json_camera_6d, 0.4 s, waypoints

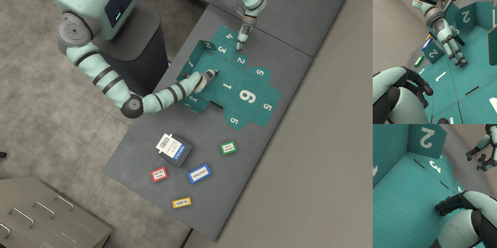R 108 -225 1127, 4 15 99, 71 -70 8, 81, tips 13 -11 103, 17 90 104, 3 90 105. L 249 -373 1089, -6 36 93, 25 -90 37, 26, tips 13 -13 91, 13 -66 92, 5 -37 63. Base. Camera 1888, 0 -16 -99
{"right": {"position": [0.108, -0.225, 1.127], "rotation": [-0.702, -0.700, 0.131, 0.711, -0.699, 0.076], "gripper": 0.081, "thumb": [0.013, -0.011, 0.103], "index": [0.017, 0.090, 0.104], "middle": [0.003, 0.090, 0.105]}, "left": {"position": [0.249, -0.373, 1.089], "rotation": [-0.968, -0.249, 0.038, 0.246, -0.897, 0.367], "gripper": 0.026, "thumb": [0.013, -0.013, 0.091], "index": [0.013, -0.066, 0.092], "middle": [0.005, -0.037, 0.063]}, "base": [0.000, 0.000, 0.000]}

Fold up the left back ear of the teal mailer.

{"right": {"position": [0.108, -0.221, 1.142], "rotation": [-0.700, -0.704, 0.121, 0.714, -0.693, 0.098], "gripper": 0.081, "thumb": [0.016, -0.005, 0.105], "index": [0.017, 0.090, 0.104], "middle": [0.000, 0.095, 0.105]}, "left": {"position": [0.296, -0.347, 1.143], "rotation": [-0.970, -0.241, 0.044, 0.240, -0.901, 0.361], "gripper": 0.026, "thumb": [0.014, -0.013, 0.090], "index": [0.013, -0.066, 0.092], "middle": [0.005, -0.037, 0.063]}, "base": [0.000, 0.000, 0.000]}
